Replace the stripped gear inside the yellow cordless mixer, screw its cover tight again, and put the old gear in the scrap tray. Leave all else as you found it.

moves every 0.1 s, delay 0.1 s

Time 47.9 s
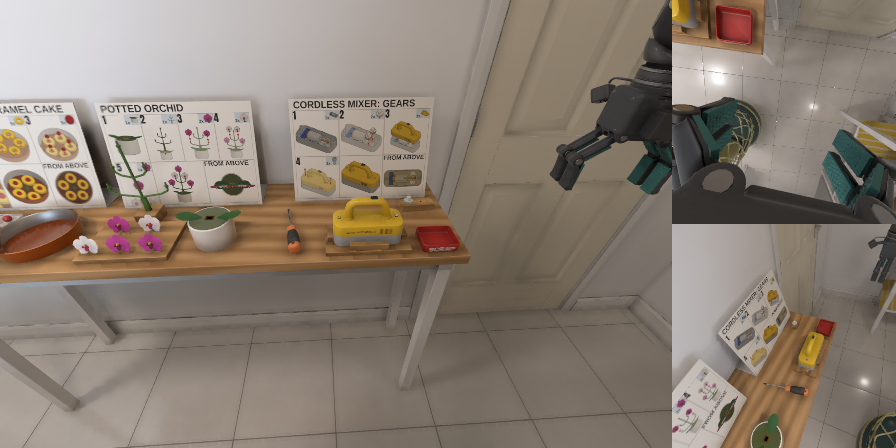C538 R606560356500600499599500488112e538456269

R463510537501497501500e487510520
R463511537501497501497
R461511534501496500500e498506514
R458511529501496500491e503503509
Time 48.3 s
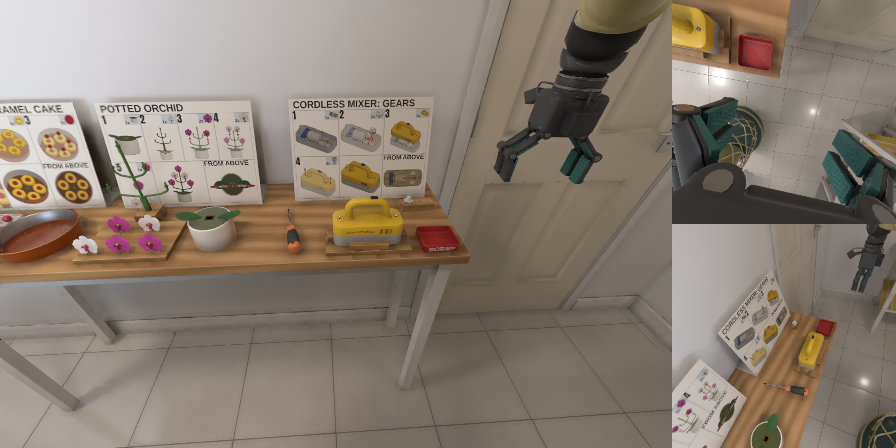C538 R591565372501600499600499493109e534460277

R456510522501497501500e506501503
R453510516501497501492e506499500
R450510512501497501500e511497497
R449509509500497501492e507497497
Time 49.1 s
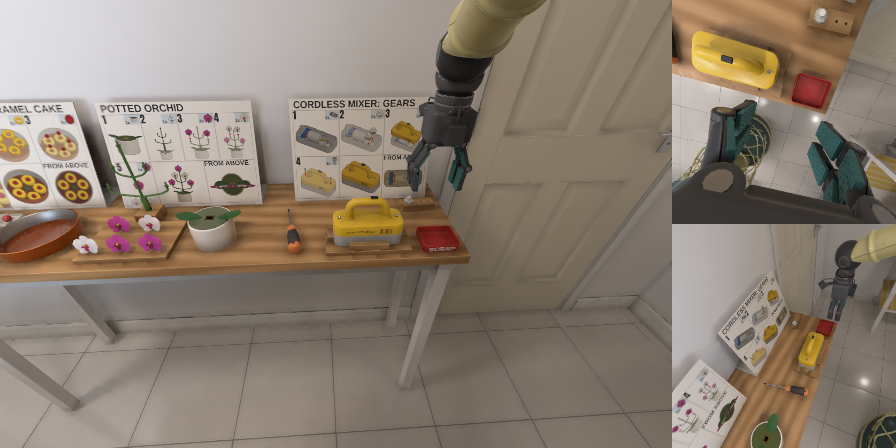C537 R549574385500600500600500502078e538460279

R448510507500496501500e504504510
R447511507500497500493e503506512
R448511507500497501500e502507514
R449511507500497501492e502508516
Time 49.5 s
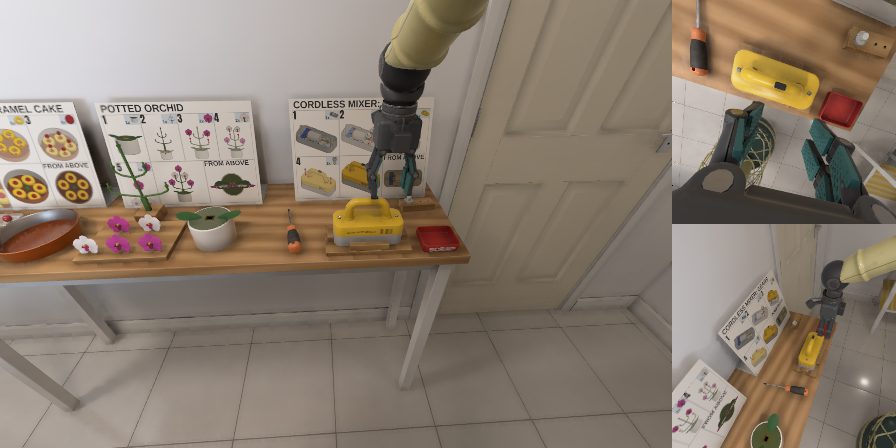C537 R526579388501600500600499507062e538463284

R449511507500497501500e505509519
R448511507500497501495e503511521
R449512507501497501500e499513521
R450515507501497501500e498516524
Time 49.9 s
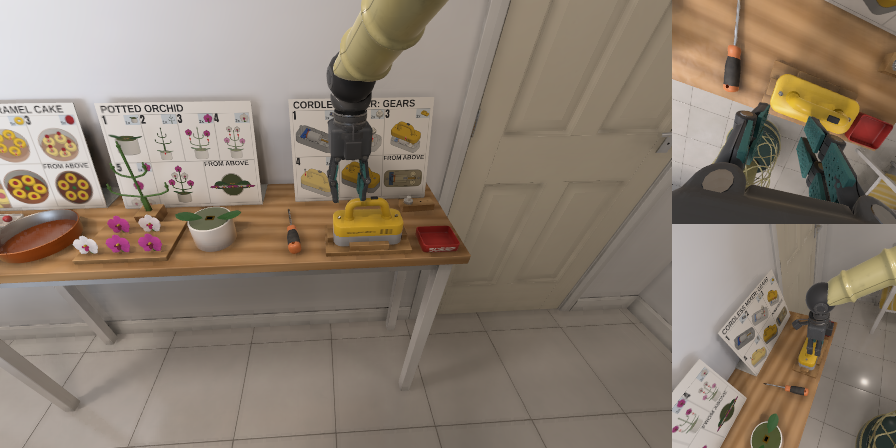C538 R504584392501600500599499512048e537468293

R452520507500497501500e494518525
R454524507500496501500e493520527
R455528506500496501500e487522526
R457529506500497501500e488524527
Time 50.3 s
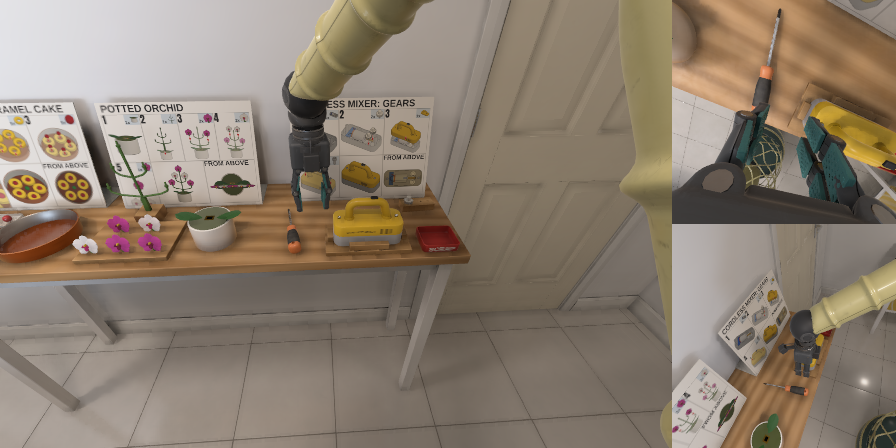C538 R482595396500600499598500517048e534476304

R465530504501498500500e492523525
R479530503e497519521
R491526501500499501500e503515517
R497518500e507511513
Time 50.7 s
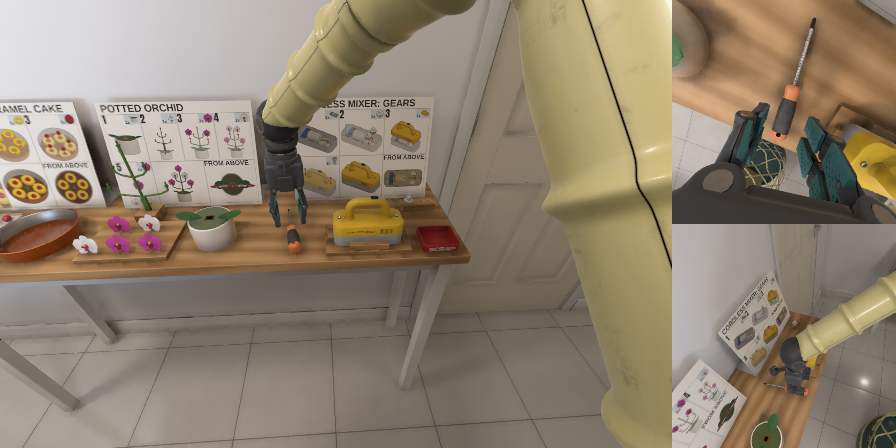C538 R474606397500600500598500519048e532485314

R500510500e507506508
R501504500e503502503
Re501500500
hold
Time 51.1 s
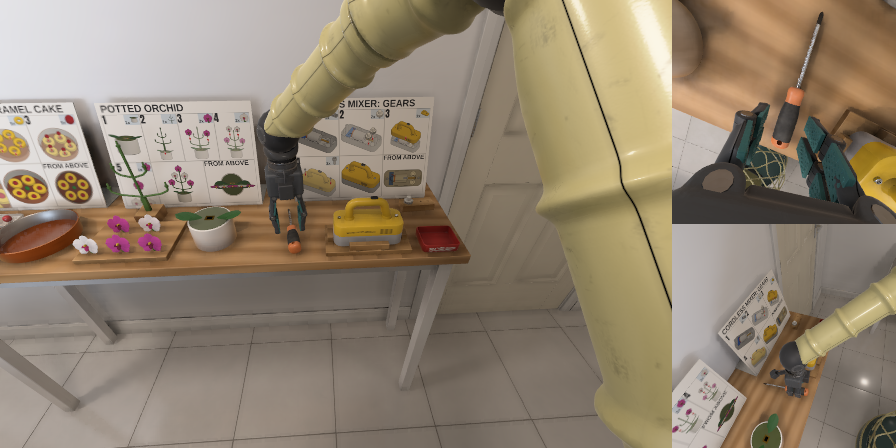C537 R474609398500600500598500519048e533487316

hold
R502503498
R504508494
R505514493
R505519494
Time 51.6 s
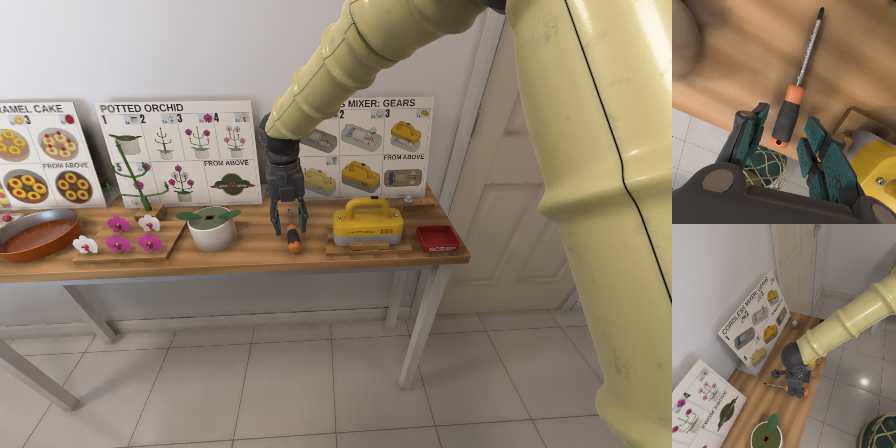C537 R475612396500600500598500519048e534487316

R503521496
R500519498
R499515500
R500510500
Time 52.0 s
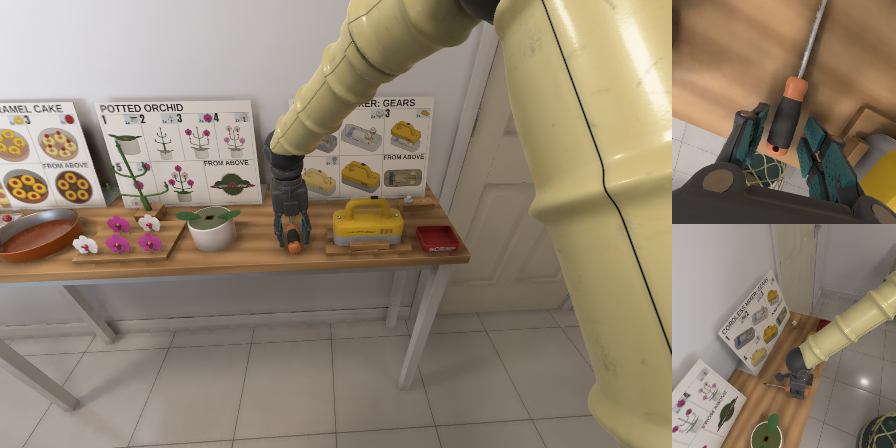C538 R476619395500600500598500519048e532489318

R500505500
hold
R500500500
R500500500500500500460
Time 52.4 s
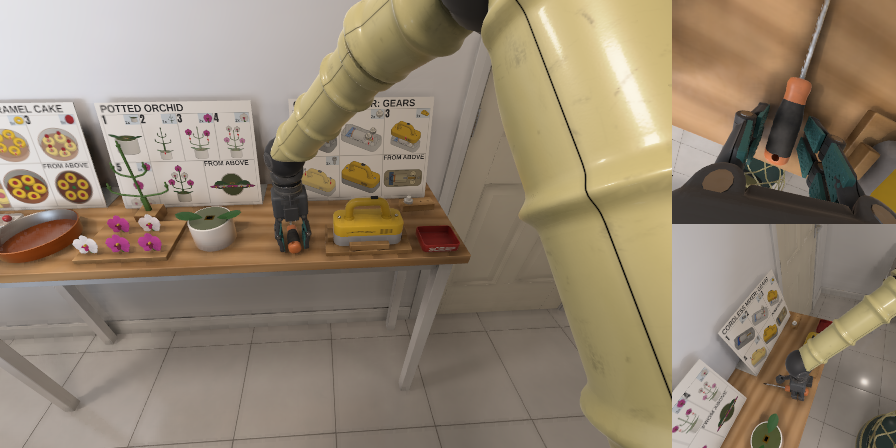C537 R476622395500600500598500519048e532490319

R500500500500500500460
R500500500500500500460
R500500500500500500467
hold
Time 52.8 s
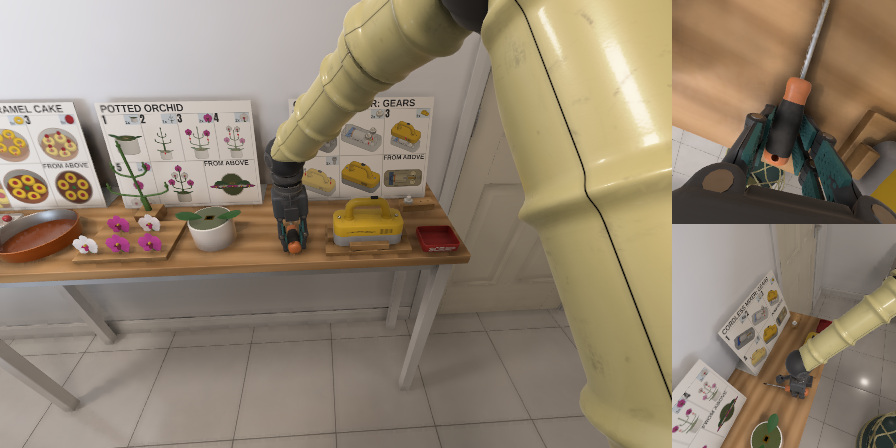C537 R476622395500600500598500519032e532490319

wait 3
R500493500
R500485500
R500475500497504500500
R501469500492508500500e511497500
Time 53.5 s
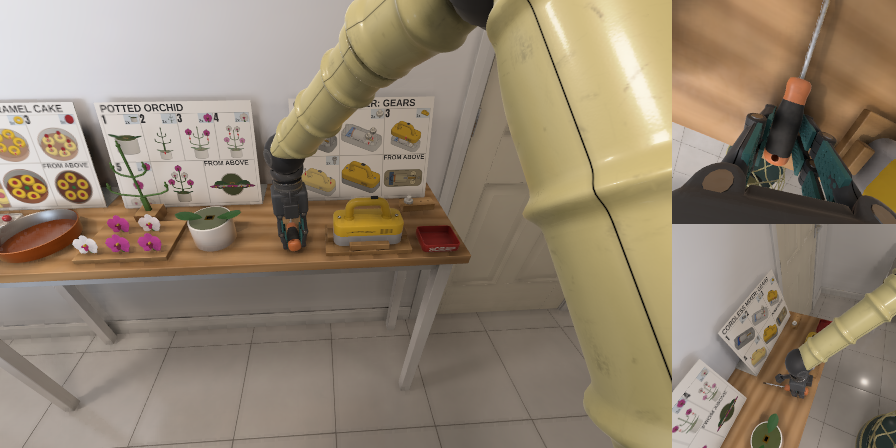C537 R476616395500600498599501517032e533488317

R501467501486514500500e513504507
R502467502481520501500
R502467503479522501500
R502467504479522502500
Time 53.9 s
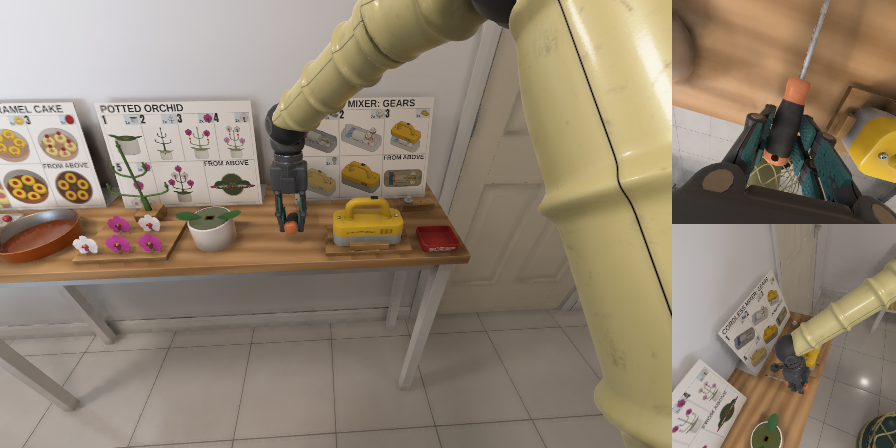C538 R476601395495597475600503490032e538491321

R502470504479522504500
R502472505479522506500
R503475506480521509500
R503477508481521511500
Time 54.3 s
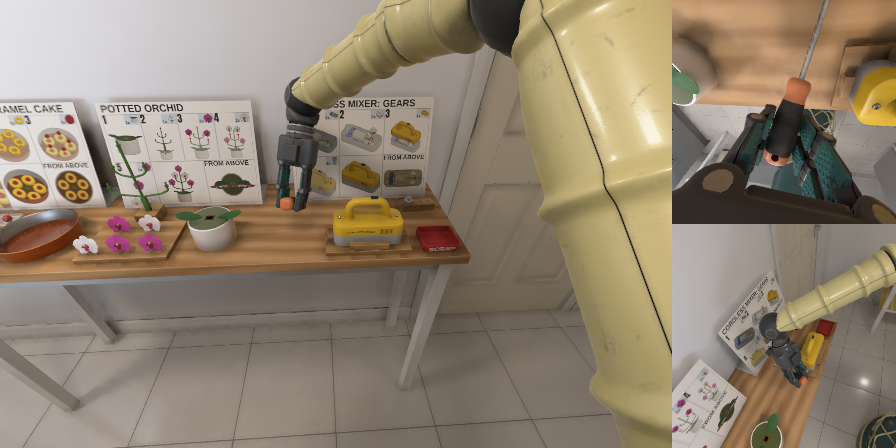C538 R477589397475584453591504459032e546497327

R504479509481522512500
R504480509481523512500
R504481510482522513500
R504483510483521514500
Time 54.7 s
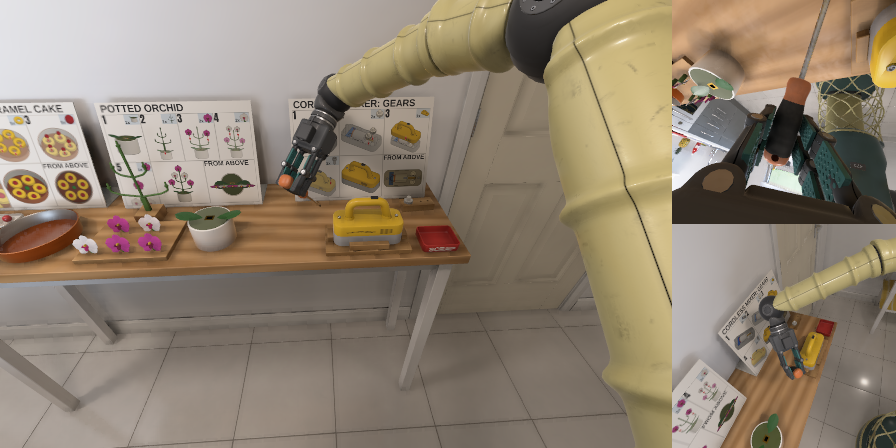C538 R478582401448567446575504434032e561503331

R505488512482519516500
R506494514483518518500
R507501517484516521500
R507505517485514523500
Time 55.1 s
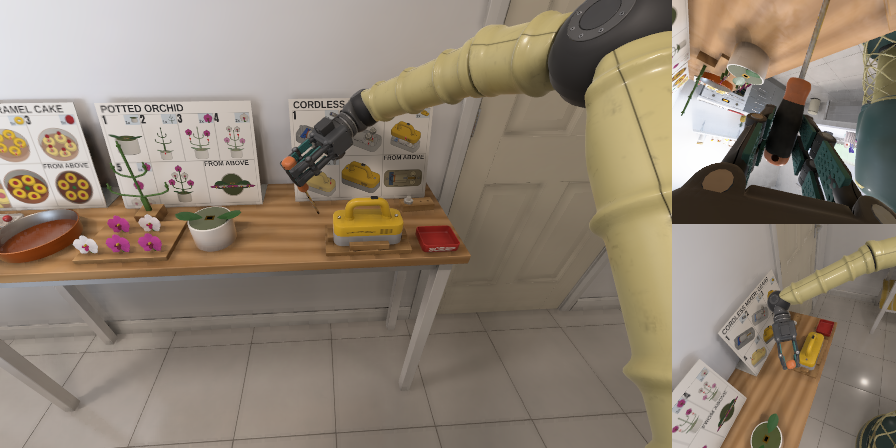C538 R480577406421538451553502415032e578513335

R507510515488512520500
R506512512491510515500
R503511506495505509500
R500510501
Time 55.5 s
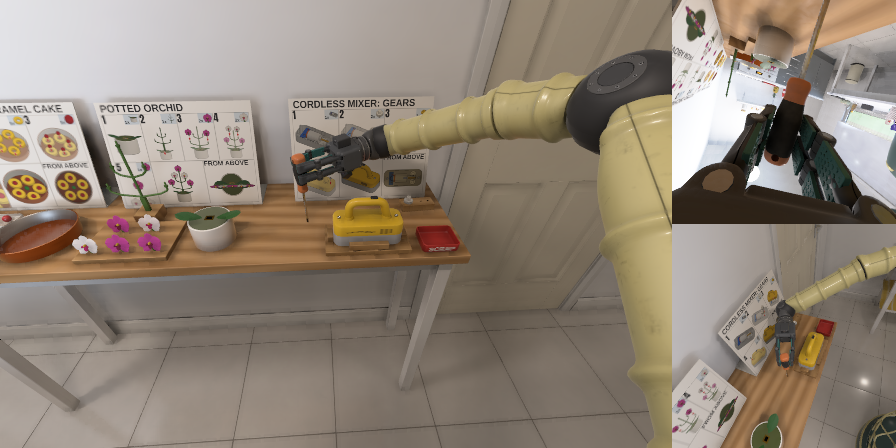C537 R483582412408507461539501408032e589527339

R499506500
R499502499
hold
hold
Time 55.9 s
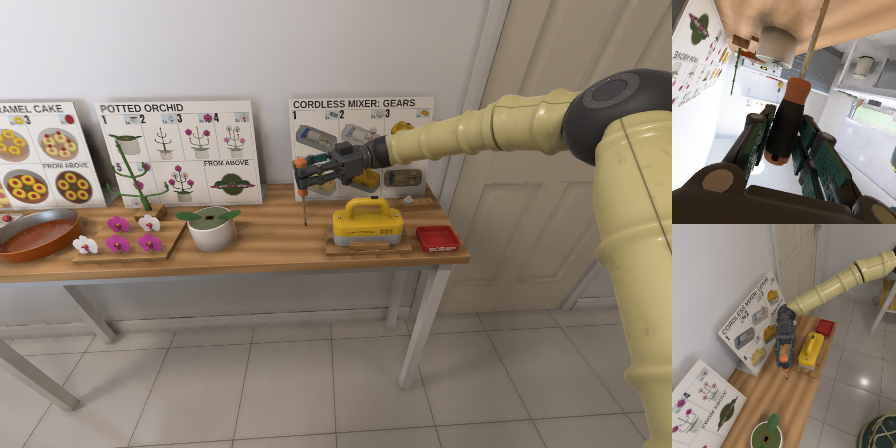C538 R483583412408507461539501408032e589528340

R500500500499500500506
R500502500
R500504500
R499505500
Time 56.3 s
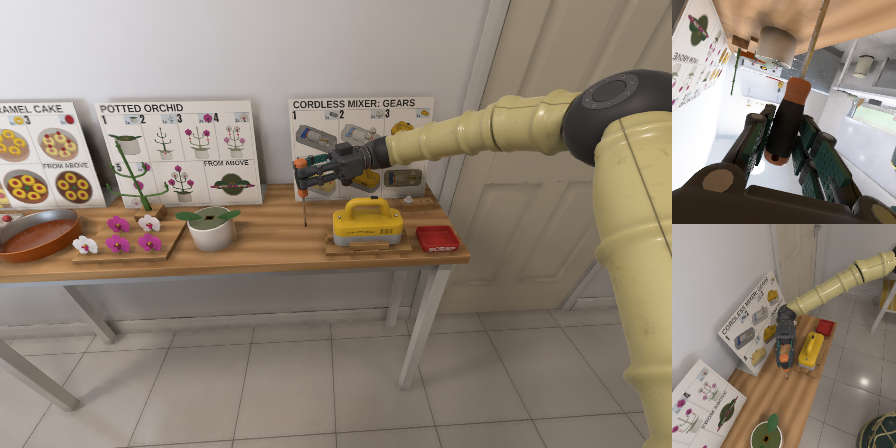C538 R483585412408506461539500408032e589529340

R499505500
R500505499
R500505499
R500500500
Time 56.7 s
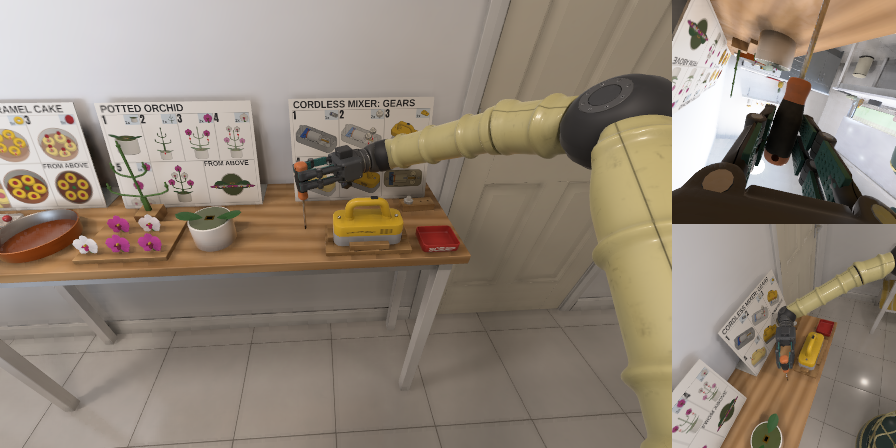C537 R483586412408506461539500408032e589530341

hold
hold
hold
hold
hold
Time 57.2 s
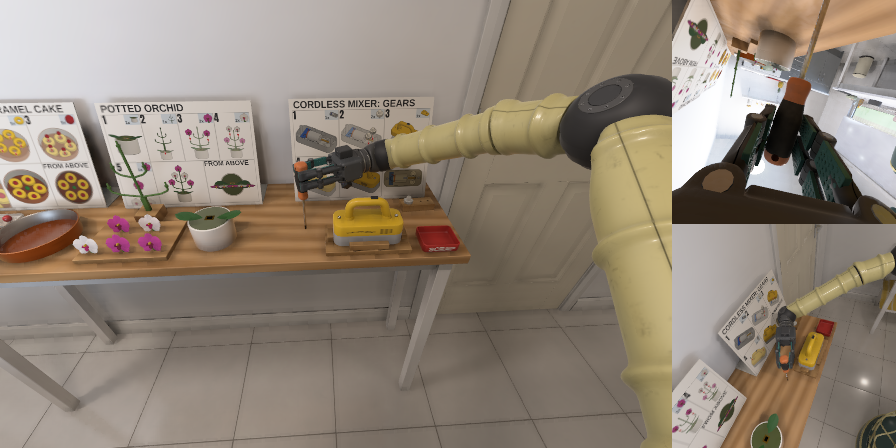C537 R483586412408506461539500408032e589530340

hold
Re511509500
Re520519501
R501500500e524525501
Re522526501
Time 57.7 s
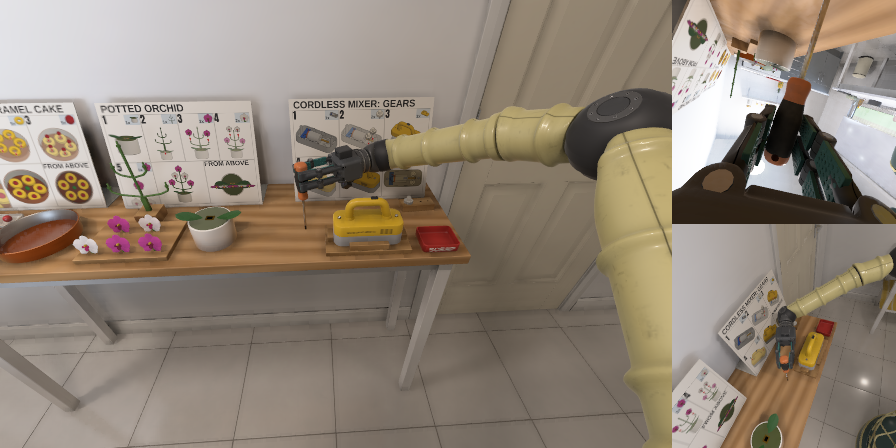C538 R482586412408507461539500408032e596537341

R500499500e521528501
Re520530501
Re518529500
R501499501e516527499
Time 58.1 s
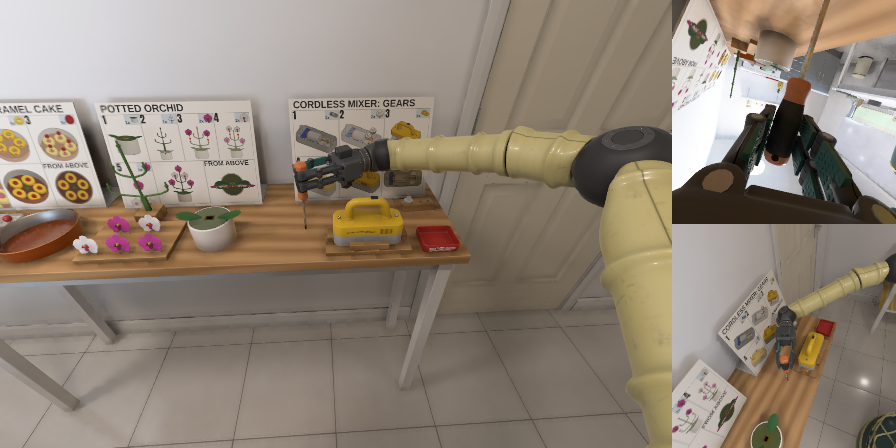C538 R482586412408507461539500408032e604549341

R500500500e511523500
R501502500500501500500e507513500
R500502500501501499500
R499502500503500495500
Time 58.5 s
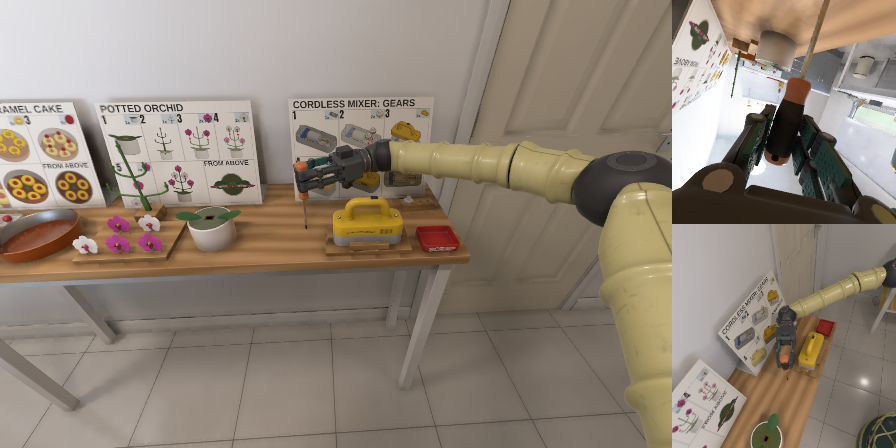C537 R483586412408507462538500408032e607555341

R499502500505500490500
R499502500507500485500
R500503500508500482500
R500503500508500482500
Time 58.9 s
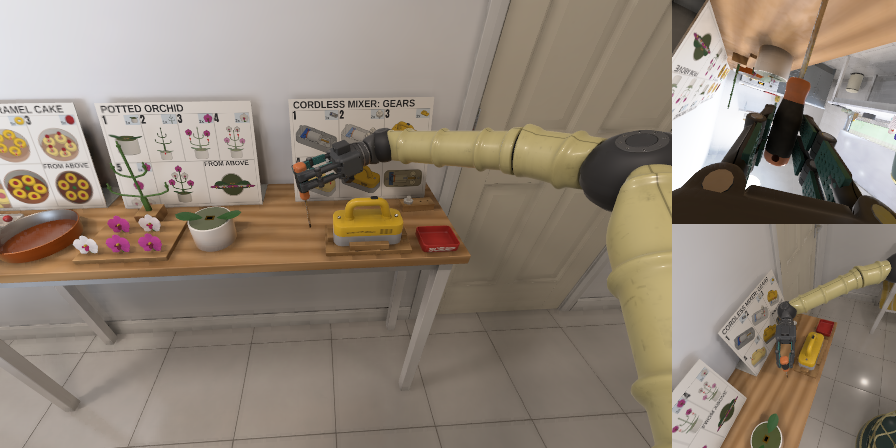C537 R482586412411527463538501408033e603542340

R499502500507500482500
R499500500508500482500
R499498500508500483500
R498499499508500483500e479465491
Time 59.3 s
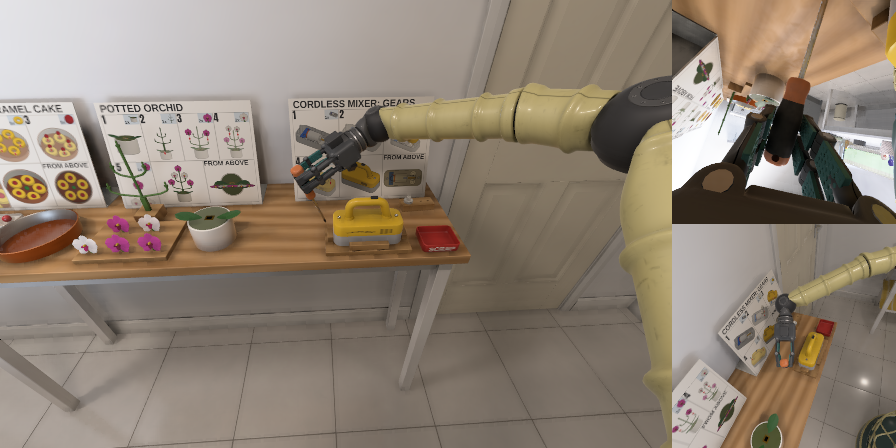C537 R483587412421553467538500408032e596526336

R498500499508500483500
R498500499508500482500
R498500499507500482500
R498500499507500483500
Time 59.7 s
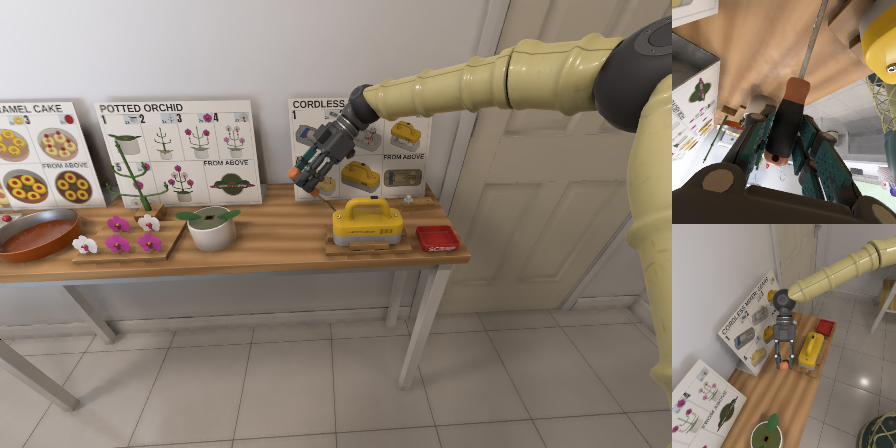C537 R482587412440576475538500408032e585511332

R498501499508500483500
R499501499508500483500
R498500499508500482500e465473487
R498501499508500482500
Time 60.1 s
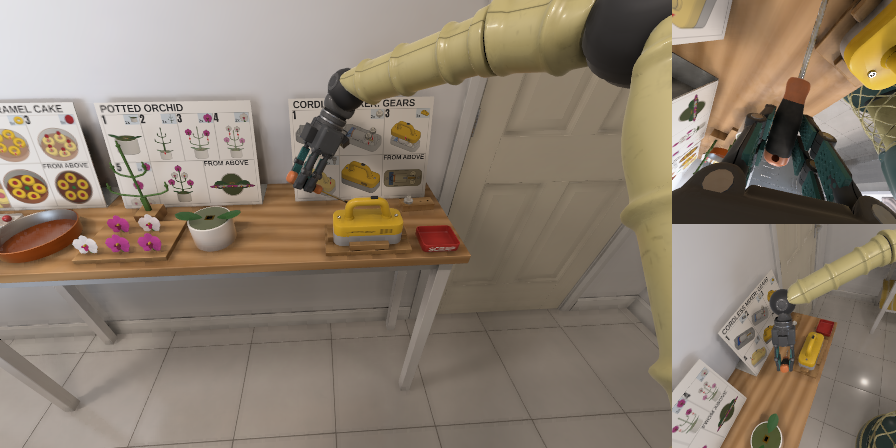C537 R482588412462591484538500408032e570499327

R498501499508500483500
R498501499508500483500
R498501499508500482500e459483485
R498502499507500482500
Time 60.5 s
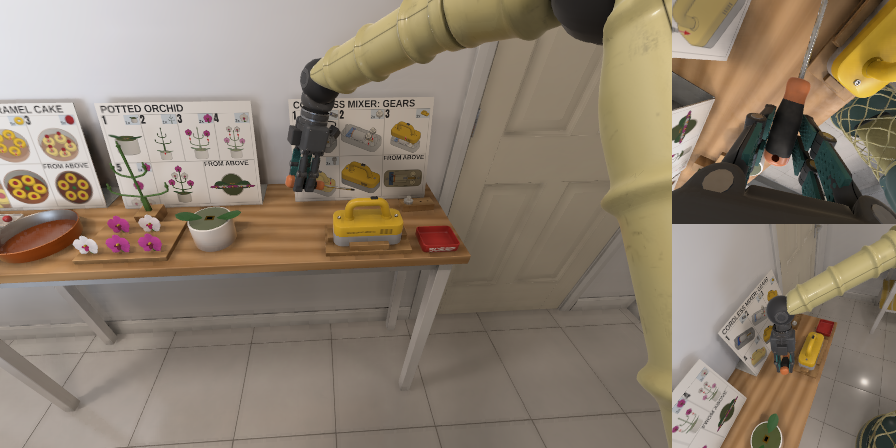C537 R482588412483598494538501408032e554490321

R499502499506500485500e465490488
R499501499505500490500
R499501499503500494500
hold
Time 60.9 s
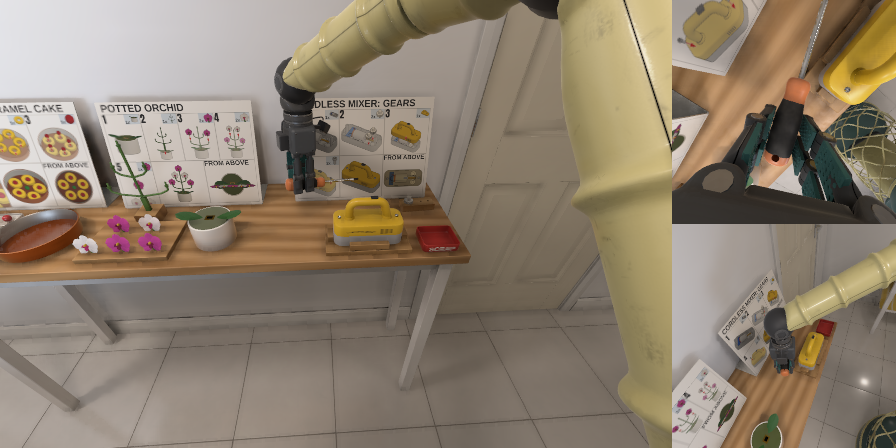C537 R481589411500600500538500408032e542487318

hold
R500499500500500500490
hold
hold
